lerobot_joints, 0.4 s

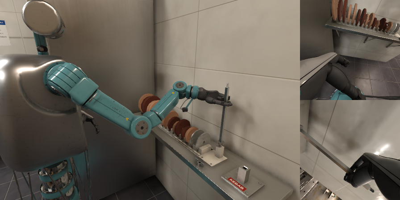R joints 44 22 2 80 -55 -70 -29, 549 -605 284, -30 -95 -10, 95 -31 0, 0, tips 16 40 123, 17 51 124, 6 43 70. L joints -23 16 -20 144 24 -78 53, 226 51 58, -29 -70 -65, -90 -3 44, 96, tips 15 12 123, 21 -106 124, 4 -106 125. Torso joints 317. Base. Camera -131 -791 509, 69 65 -31, 68 -73 -2
{"right_j1.pos": 43.7, "right_j2.pos": 21.6, "right_j3.pos": 2.4, "right_j4.pos": 80.2, "right_j5.pos": -54.9, "right_j6.pos": -69.9, "right_j7.pos": -29.2, "right_grip.pos": 0, "right_thumb_x.pos": 16.4, "right_thumb_y.pos": 40.0, "right_thumb_z.pos": 122.8, "right_index_x.pos": 16.8, "right_index_y.pos": 51.3, "right_index_z.pos": 124.0, "right_middle_x.pos": 6.3, "right_middle_y.pos": 43.2, "right_middle_z.pos": 70.4, "left_j1.pos": -22.9, "left_j2.pos": 15.6, "left_j3.pos": -19.8, "left_j4.pos": 144.0, "left_j5.pos": 24.5, "left_j6.pos": -78.3, "left_j7.pos": 53.4, "left_grip.pos": 100, "left_thumb_x.pos": 15.2, "left_thumb_y.pos": 12.0, "left_thumb_z.pos": 123.1, "left_index_x.pos": 21.2, "left_index_y.pos": -105.6, "left_index_z.pos": 124.2, "left_middle_x.pos": 4.1, "left_middle_y.pos": -106.2, "left_middle_z.pos": 125.3, "t1.pos": 317.0, "forward.pos": 0.0, "left.pos": 0.0, "turn_left.pos": 0.0}

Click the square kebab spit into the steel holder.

{"right_j1.pos": 41.1, "right_j2.pos": 24.5, "right_j3.pos": 5.0, "right_j4.pos": 83.1, "right_j5.pos": -52.1, "right_j6.pos": -68.6, "right_j7.pos": -31.6, "right_grip.pos": 0, "right_thumb_x.pos": 19.4, "right_thumb_y.pos": 68.0, "right_thumb_z.pos": 109.8, "right_index_x.pos": 22.8, "right_index_y.pos": 25.3, "right_index_z.pos": 110.0, "right_middle_x.pos": 6.3, "right_middle_y.pos": 44.8, "right_middle_z.pos": 65.2, "left_j1.pos": -23.5, "left_j2.pos": 15.2, "left_j3.pos": -20.7, "left_j4.pos": 144.5, "left_j5.pos": 23.0, "left_j6.pos": -78.3, "left_j7.pos": 53.5, "left_grip.pos": 100, "left_thumb_x.pos": 15.1, "left_thumb_y.pos": 12.0, "left_thumb_z.pos": 123.1, "left_index_x.pos": 21.2, "left_index_y.pos": -105.6, "left_index_z.pos": 124.2, "left_middle_x.pos": 4.1, "left_middle_y.pos": -106.2, "left_middle_z.pos": 125.3, "t1.pos": 316.9, "forward.pos": 0.7, "left.pos": 0.7, "turn_left.pos": 0.2}
